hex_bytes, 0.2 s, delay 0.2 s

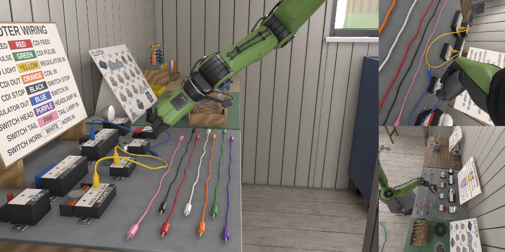R -76 283 945, -43 66 62, -65 26 -72, 11, tips 15 29 124, 15 65 125, 6 44 74, -10 40 66. Base. Camera 358, 0 28 96, 100 0 0

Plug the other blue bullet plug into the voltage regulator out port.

85187381080F90B95EE45800800800800800800800800800800800800800800800
